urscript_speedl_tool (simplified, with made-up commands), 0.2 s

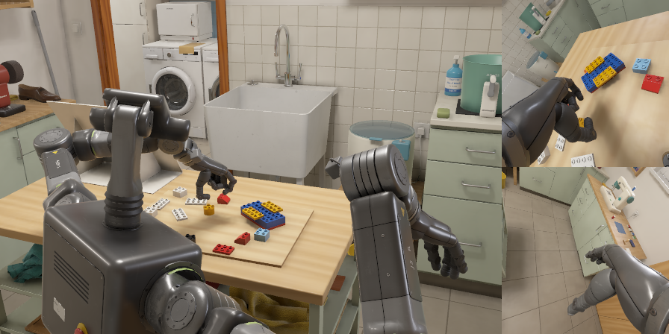R 234 454 688, 0 100 0, 87 0 49, 96, tips 15 -12 123, 21 106 124, 4 106 125, -13 107 122, -28 104 102. L -112 608 1326, 1 100 0, -87 1 -50, 23, tips 17 -21 106, 17 -74 107, 6 -43 75, -10 -41 66, -21 -39 60. Base. Camera 687, -1 36 93, 100 3 0

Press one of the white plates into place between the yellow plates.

right: speedl(in_tool([0.001, -0.002, -0.001, 0.00, 0.00, 0.00]), a=5)
right: rq_move(0)
right: set_thumb([0.000, 0.000, 0.000])
right: set_index([0.000, 0.000, 0.000])
right: set_middle([0.000, 0.000, 0.000])
right: set_ring([0.000, 0.000, 0.000])
right: set_little([0.000, 0.000, 0.000])
left: speedl(in_tool([-0.178, 0.157, 0.003, -0.02, -0.01, 0.26]), a=5)
left: rq_move(201)
left: set_thumb([-0.002, -0.004, -0.003])
left: set_index([0.000, 0.011, -0.004])
left: set_middle([0.000, 0.000, -0.016])
left: set_ring([0.000, 0.000, -0.011])
left: set_little([0.002, 0.000, -0.012])
set_base([0.000, 0.000, 0.00])
